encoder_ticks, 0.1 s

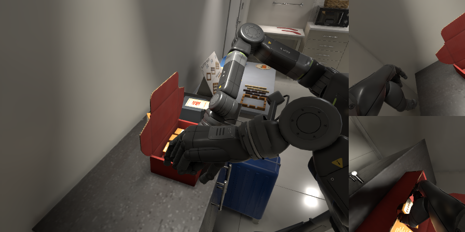R joints 115 20 -126 104 72 -40 13, 498 -44 37, 37 -36 -86, 33 91 -24, 28, tips 15 15 124, 15 71 125, 6 45 63, -10 43 56, -22 42 51. L joints 86 58 -54 111 64 -76 37, 522 246 271, 34 -7 -94, -92 19 -35, 41, tips 15 -8 125, 15 -85 126, 6 -44 74, -10 -40 66, -22 -39 60. Torso joints 379. Base. Camera 535 552 587, 3 -84 -54, -100 -5 2
3355,2278,618,3230,2872,1594,2192,28,15,15,124,15,71,125,6,45,63,-10,43,56,-22,42,51,3031,2708,1432,3310,2775,1184,2473,41,15,-8,125,15,-85,126,6,-44,74,-10,-40,66,-22,-39,60,379,0,0,2048

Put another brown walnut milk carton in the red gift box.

3354,2277,617,3229,2871,1593,2194,14,15,16,124,15,70,125,6,45,63,-10,44,55,-21,41,52,3031,2707,1432,3309,2775,1184,2473,41,15,-8,125,15,-86,126,6,-44,74,-11,-40,66,-21,-39,59,379,0,0,2048
